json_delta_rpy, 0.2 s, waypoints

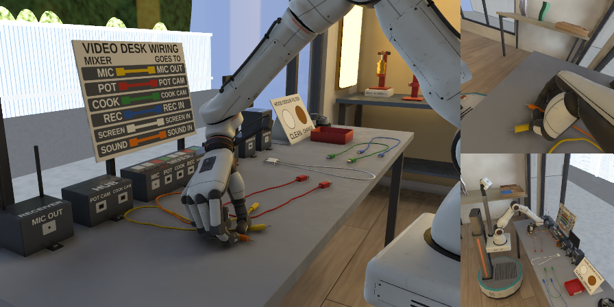R 443 200 -2, -37 -8 -93, -21 98 -1, 0, tips 25 51 154, 26 79 157, 9 62 105, -14 57 94, -31 56 85. Base. Camera -47 769 372, 65 -72 -25, -74 -67 0

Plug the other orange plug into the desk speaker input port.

{"arm": {"position": {"x": -0.1, "y": 0.1, "z": -0.8}, "rotation": {"roll": 0.2, "pitch": 0.0, "yaw": -0.2}, "thumb": {"thumb_x": 1.5, "thumb_y": 9.4, "thumb_z": -5.1}, "index": {"index_x": 1.9, "index_y": -9.3, "index_z": -6.1}, "middle": {"middle_x": 0.0, "middle_y": -0.5, "middle_z": -3.5}, "ring": {"ring_x": 0.0, "ring_y": 0.5, "ring_z": -3.0}, "little": {"little_x": 1.0, "little_y": 0.5, "little_z": -3.0}}, "base": {"forward": -0.2, "left": 0.5, "turn_left": 0.0}}
